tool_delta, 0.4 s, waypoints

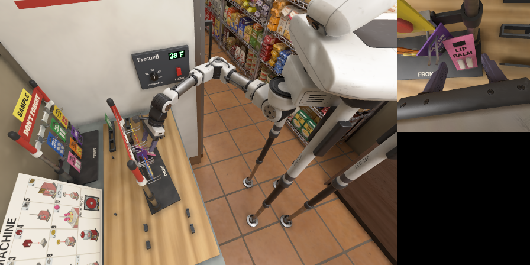R -248 703 498, -40 86 -31, -58 2 81, 66. Base. Camera 1683, -1 78 63, 100 1 0

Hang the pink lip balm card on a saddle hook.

R501499539498499500497 B500500500
